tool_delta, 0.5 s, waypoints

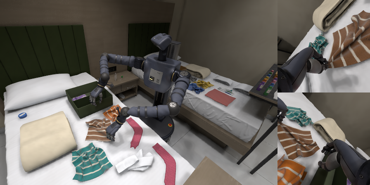R -290 698 841, -1 100 0, -63 -1 -78, 32, tips 15 23 125, 21 70 125, 4 70 125, -13 70 121, -27 72 110. L -134 801 594, 5 100 -9, 87 0 49, 0, tips 17 -39 125, 22 -52 126, 5 -49 126, -13 -47 122, -28 -49 110. Base. Camera 1437, 4 56 83, 100 -7 0

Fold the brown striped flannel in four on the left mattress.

R518509517501500501500t501501500i500500500m500501500r500499500l500501500 L478501503500499502500t505456475i495528486m500512493r500500500l500500500 B500500500
